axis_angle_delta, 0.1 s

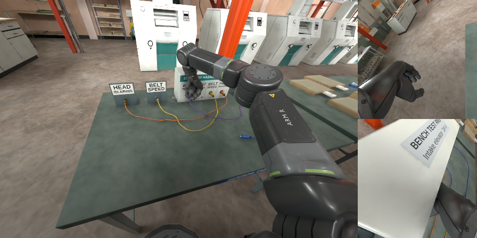R 647 -346 58, 7 29 -95, -14 -94 -30, 6, tips 15 36 123, 21 59 127, 3 56 127, -13 49 122, -28 49 109. L 466 293 200, 1 -3 -100, -84 -55 1, 26, tips 15 -26 124, 21 -68 125, 4 -67 125, -12 -68 121, -28 -70 109. Base. Head -24 34. Camera 150 -36 413, 65 -34 -68, -41 -91 7

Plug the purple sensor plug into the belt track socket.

right position: 0.8 0.0 0.1; rotation: 0.05 -1.00 0.02 1.2; gripper: 0.0; thumb: 1.1 5.5 -4.3; index: -0.4 -4.0 -2.3; middle: 0.2 -2.3 -1.3; ring: 0.2 -0.9 -0.5; little: 0.0 0.1 0.0
left position: 0.1 0.0 0.0; rotation: 0.04 1.00 0.01 0.2; gripper: 2.6; thumb: 0.0 0.0 0.0; index: 0.0 0.0 0.0; middle: 0.0 0.0 0.0; ring: 0.0 0.0 0.0; little: 0.0 -0.1 0.0
base: 0.0 0.0 0.0
